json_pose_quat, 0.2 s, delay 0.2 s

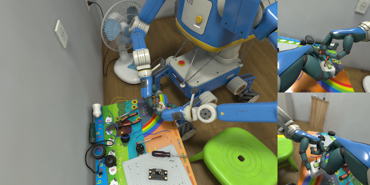R 401 158 290, -26 41 -88, 73 67 10, 0, tips 18 40 107, 19 51 109, 6 45 63. L 387 166 263, 3 -82 -57, -100 -4 0, 26, tips 15 -18 124, 15 -73 125, 6 -45 63. Base. Camera 609 566 950, -20 -60 -77, -90 43 -11
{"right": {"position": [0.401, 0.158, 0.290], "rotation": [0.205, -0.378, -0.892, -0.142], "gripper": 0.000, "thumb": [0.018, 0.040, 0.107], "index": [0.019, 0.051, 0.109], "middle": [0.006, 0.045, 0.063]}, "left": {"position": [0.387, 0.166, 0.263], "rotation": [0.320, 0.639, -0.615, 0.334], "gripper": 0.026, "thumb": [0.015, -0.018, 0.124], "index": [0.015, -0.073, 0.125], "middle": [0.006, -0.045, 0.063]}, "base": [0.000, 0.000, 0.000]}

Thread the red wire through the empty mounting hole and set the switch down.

{"right": {"position": [0.403, 0.157, 0.279], "rotation": [0.263, -0.364, -0.879, -0.161], "thumb": [0.018, 0.045, 0.104], "index": [0.020, 0.046, 0.105]}, "left": {"gripper": 0.011, "thumb": [0.016, -0.030, 0.122], "index": [0.017, -0.062, 0.123]}}
